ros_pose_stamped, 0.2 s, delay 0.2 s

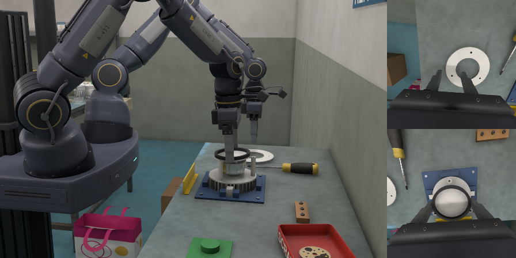R 455 21 98, 7 0 -100, -1 -100 0, 92. L 500 339 58, 0 0 -100, -1 -100 0, 47. Base. Camera 543 -1013 415, -17 95 -24, 98 18 0
right_pose: {position: {x: 0.4548, y: 0.0208, z: 0.0977}, orientation: {x: 0.999, y: -0.004, z: 0.037, w: 0.000}}
right_gripper: {position: 0.0918}
left_pose: {position: {x: 0.4998, y: 0.3394, z: 0.0583}, orientation: {x: 1.000, y: -0.005, z: 0.001, w: 0.000}}
left_gripper: {position: 0.0470}
base: {forward: 0.0000, left: 0.0000, turn_left: 0.000}

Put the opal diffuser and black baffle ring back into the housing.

right_pose: {position: {x: 0.4565, y: 0.0203, z: 0.0906}, orientation: {x: 1.000, y: -0.003, z: 0.001, w: -0.002}}
right_gripper: {position: 0.0871}
left_pose: {position: {x: 0.5000, y: 0.3394, z: 0.0581}, orientation: {x: 1.000, y: -0.005, z: 0.001, w: 0.000}}
